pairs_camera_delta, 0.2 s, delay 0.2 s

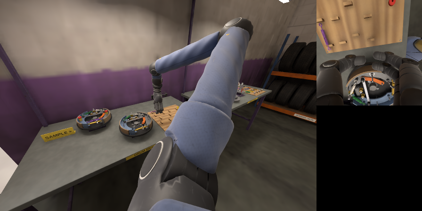R -6 50 892, 0 89 45, 31 43 -85, 16, tips 0 -20 159, 15 19 160, -15 18 160. Base. Head -76 27. Camera 577, 0 -89 -46

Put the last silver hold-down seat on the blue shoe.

position x=+102 y=+0 z=+57 rotation rx=+0.1 ry=-12.0 rz=-6.4 thumb thumb_x=+0 thumb_y=+0 thumb_z=+0 index index_x=+0 index_y=+0 index_z=+0 middle middle_x=+0 middle_y=+0 middle_z=+0 | base forward=+0 left=+0 turn_left=+0.0
